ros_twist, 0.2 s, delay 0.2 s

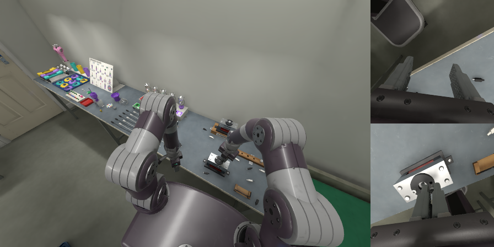R 408 -59 157, -1 -1 -100, -39 -92 1, 9. L 272 210 128, 0 0 -100, 76 65 0, 70. Base. Camera 13 32 867, 60 26 -76, 39 -92 0

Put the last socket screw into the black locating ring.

right_twist: {linear: {x: -0.002, y: 0.001, z: -0.002}, angular: {x: 0.00, y: 0.00, z: 0.00}}
right_gripper: {position: 0.000}
left_twist: {linear: {x: 0.000, y: 0.000, z: 0.000}, angular: {x: 0.00, y: 0.00, z: 0.00}}
left_gripper: {position: 0.070}
cmd_vel: {linear: {x: 0.000, y: 0.000}, angular: {z: 0.00}}
